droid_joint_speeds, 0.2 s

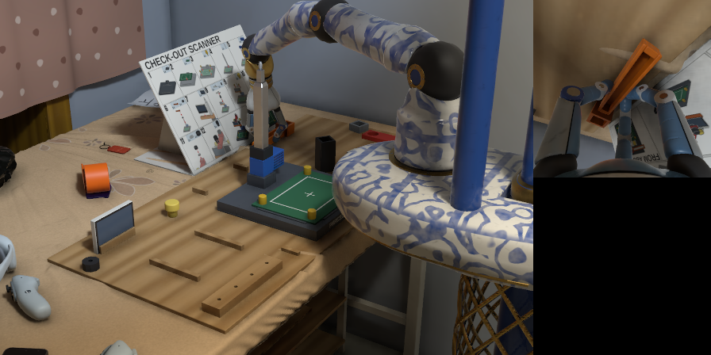R joints 28 80 6 41 -19 56 -17, 628 -329 27, 0 -19 -98, 100 -1 0, 15, tips 0 -22 147, 7 10 142, -6 10 142. Torso joints 570. Base. Camera -429 1369 829, 48 -77 -42, -85 -53 -1

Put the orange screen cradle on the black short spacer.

[-0.01, -0.26, -0.01, 0.29, 0.01, -0.02, 0.04, 1.00, 0.000, 0.000, 0.000, 0.005, -0.005, 0.005, -0.005, -0.005, 0.001, 0.001, 0.000, 0.000, 0.00]
